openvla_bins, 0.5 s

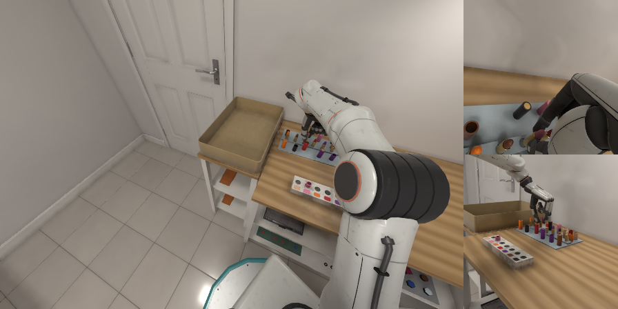R 388 -95 802, 0 66 75, 90 -32 29, 0, tips 22 50 176, 23 81 178, 9 61 96, -14 58 85, -30 58 77. Base. Camera 611, 0 -66 -75

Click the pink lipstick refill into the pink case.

117 133 68 128 108 104 0 128 128 128 128 127 128 128 128 125 128 129 125 127 129 126 128 128 128
